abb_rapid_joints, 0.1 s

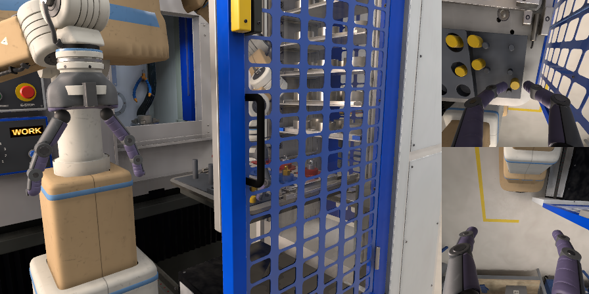R joints 21 -6 -43 94 24 -115 -69, 340 -65 183, 0 0 -100, 0 100 0, 126, tips 0 -74 146, 0 74 147. L joints 2 55 -42 101 -58 -41 -69, 191 380 28, 0 0 -100, 99 14 0, 26, tips 0 22 146, 0 -21 147. Torso joints 736. Base. Camera 833 -186 304, -80 58 -17, 59 81 -2
T_ROB_R: MoveAbsJ [21.2,-6.5,-43.5,93.6,23.9,-115.3,-68.9], vmax, fine, tool0;
T_ROB_R: g_MoveTo 126.1;
T_ROB_R: Set_thumb [0.0,-74.4,146.1];
T_ROB_R: Set_index [0.0,73.6,146.7];
T_ROB_L: MoveAbsJ [2.5,55.0,-42.4,100.8,-57.7,-41.4,-69.3], vmax, fine, tool0;
T_ROB_L: g_MoveTo 25.9;
T_ROB_L: Set_thumb [0.0,21.7,145.9];
T_ROB_L: Set_index [0.0,-20.8,146.5];
Set_torso [736.0];
Set_base [0.0,0.0,0.0];

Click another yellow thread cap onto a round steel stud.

T_ROB_L: MoveAbsJ [2.1,54.5,-42.9,99.5,-55.8,-41.5,-71.1], vmax, fine, tool0;
T_ROB_L: Set_thumb [0.0,21.2,146.0];
T_ROB_L: Set_index [0.0,-20.8,146.6];
Set_base [0.0,0.2,0.0];
